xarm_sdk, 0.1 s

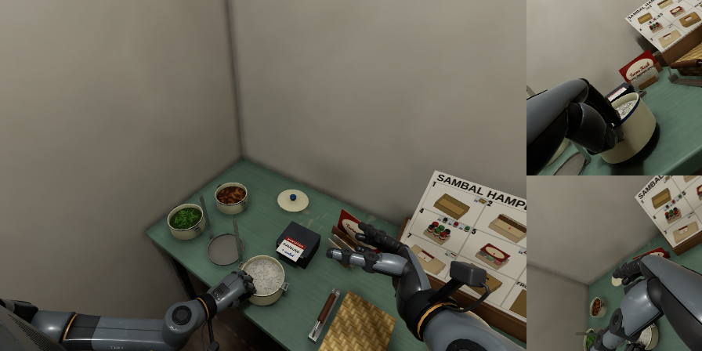R 473 -220 1248, 19 96 -19, 88 -26 -41, 96, tips 17 -13 122, 29 106 123, 6 107 125, -18 107 121. L 452 1 875, 51 -18 -84, -82 19 -54, 0, tips 17 -37 123, 24 -53 125, 6 -52 124, -13 -57 121. Base. Camera 173 -228 1627, 65 39 -65, 50 -87 -3
right.set_servo_cartesian([472.6, -219.6, 1247.5, -115.0, -63.2, 11.3])
right.set_gripper_position(850)
right.move_thumb(16.8, -12.7, 121.9)
right.move_index(29.1, 106.0, 123.5)
right.move_middle(5.6, 107.0, 124.6)
right.move_ring(-18.0, 106.8, 121.1)
left.set_servo_cartesian([451.9, 1.0, 875.5, -147.4, -3.0, -105.2])
left.set_gripper_position(0)
left.move_thumb(16.6, -37.5, 122.8)
left.move_index(24.0, -52.9, 124.5)
left.move_middle(5.6, -51.8, 123.6)
left.move_ring(-13.5, -57.2, 121.2)
base.move(0.0, 0.0, 0.0)

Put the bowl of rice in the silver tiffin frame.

right.set_servo_cartesian([472.1, -219.4, 1247.7, -115.0, -63.3, 11.4])
left.set_servo_cartesian([452.2, 0.8, 909.0, -146.9, -2.9, -105.2])
left.move_thumb(21.2, -68.0, 108.0)
left.move_index(22.0, -32.9, 114.9)
left.move_middle(5.6, -44.7, 119.7)
left.move_ring(-13.5, -51.3, 118.9)
